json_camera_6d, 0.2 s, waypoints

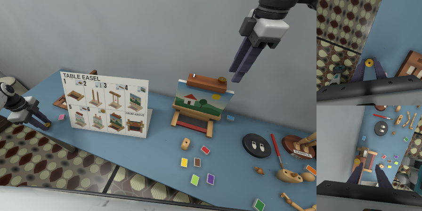R 265 -110 422, 0 63 77, -22 76 -62, 47. L -618 109 676, 0 63 78, -18 -76 62, 31. Base. Camera 608, 0 -63 -78
{"right": {"position": [0.265, -0.110, 0.422], "rotation": [0.976, 0.166, -0.139, -0.216, 0.756, -0.618], "gripper": 0.047}, "left": {"position": [-0.618, 0.109, 0.676], "rotation": [-0.983, 0.140, -0.116, -0.182, -0.764, 0.620], "gripper": 0.031}, "base": [0.000, 0.000, 0.000]}

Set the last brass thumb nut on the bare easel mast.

{"right": {"position": [0.265, -0.110, 0.422], "rotation": [0.976, 0.166, -0.139, -0.216, 0.756, -0.618], "gripper": 0.047}, "left": {"position": [-0.618, 0.109, 0.675], "rotation": [-0.983, 0.140, -0.116, -0.181, -0.764, 0.619], "gripper": 0.000}, "base": [0.000, 0.000, 0.000]}
